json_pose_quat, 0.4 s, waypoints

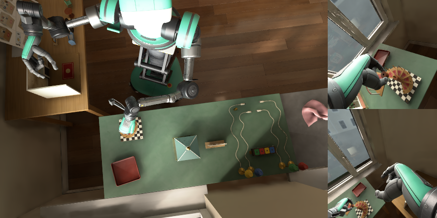R 495 -279 1316, 43 60 -67, 82 -57 1, 28, tips 15 17 125, 15 76 125, 6 44 74, -10 40 66, -21 39 60. L 609 24 985, -1 -8 -100, -100 7 0, 7, tips 15 -31 124, 16 -62 125, 7 -45 62, -10 -43 56, -22 -42 51. Base. Camera 630 255 2022, -17 -6 -98, -29 96 0
{"right": {"position": [0.495, -0.279, 1.316], "rotation": [0.183, -0.811, -0.425, -0.359], "gripper": 0.028, "thumb": [0.015, 0.017, 0.125], "index": [0.015, 0.076, 0.125], "middle": [0.006, 0.044, 0.074], "ring": [-0.010, 0.040, 0.066], "little": [-0.021, 0.039, 0.060]}, "left": {"position": [0.609, 0.024, 0.985], "rotation": [0.030, 0.683, -0.729, 0.025], "gripper": 0.007, "thumb": [0.015, -0.031, 0.124], "index": [0.016, -0.062, 0.125], "middle": [0.007, -0.045, 0.062], "ring": [-0.010, -0.043, 0.056], "little": [-0.022, -0.042, 0.051]}, "base": [0.000, 0.000, 0.000]}

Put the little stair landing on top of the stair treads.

{"right": {"rotation": [0.182, -0.812, -0.421, -0.360], "gripper": 0.027, "middle": [0.007, 0.044, 0.074]}, "left": {"position": [0.612, 0.012, 0.973], "rotation": [0.029, 0.683, -0.729, 0.028], "gripper": 0.000, "thumb": [0.017, -0.044, 0.120], "index": [0.017, -0.050, 0.121]}}
